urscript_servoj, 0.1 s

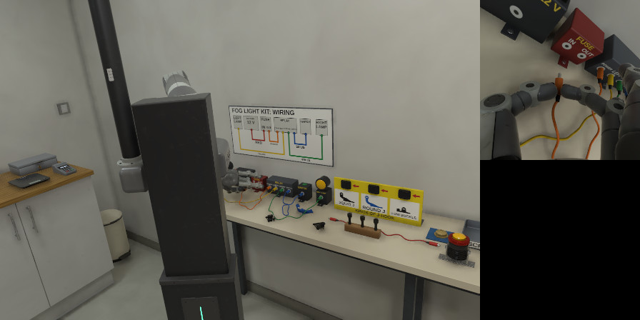R joints -18 75 -11 106 71 -48 71, 615 -106 45, 50 -58 -64, -31 -81 49, 4, tips 0 -16 159, 30 95 176, 0 11 161, -30 99 175. Torso joints 983. Base. Camera -985 -242 733, 95 9 -31, 6 -99 -10
servoj([-0.3225, 1.3117, -0.1907, 1.8532, 1.2465, -0.8351, 1.2375])
rq_move(249)
set_thumb([0.000, -0.016, 0.159])
set_index([0.030, 0.095, 0.176])
set_middle([0.000, 0.011, 0.161])
set_ring([-0.030, 0.099, 0.175])
set_torso([0.983])
set_base([0.000, 0.000, 0.0000])

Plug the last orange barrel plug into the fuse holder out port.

servoj([-0.3212, 1.3344, -0.2099, 1.7418, 1.5689, -0.7853, 0.9995])
rq_move(255)
set_thumb([0.000, 0.000, 0.148])
set_middle([0.000, -0.014, 0.144])
set_base([0.000, 0.000, -0.0001])
